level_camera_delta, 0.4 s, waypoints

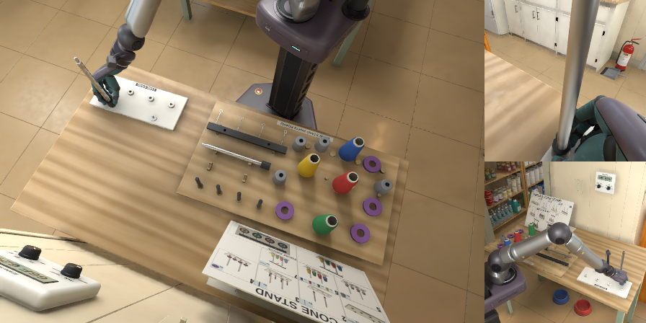R -434 827 515, -2 87 -50, -100 1 6, 18, tips 15 31 124, 22 64 126, 3 64 125, -12 57 121, -28 59 109. Base. Camera 871, 2 94 34, 100 -2 0

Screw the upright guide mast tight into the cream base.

R500500500501544501485t504521493i498482494m501493498r500500500l500501500 B500500500
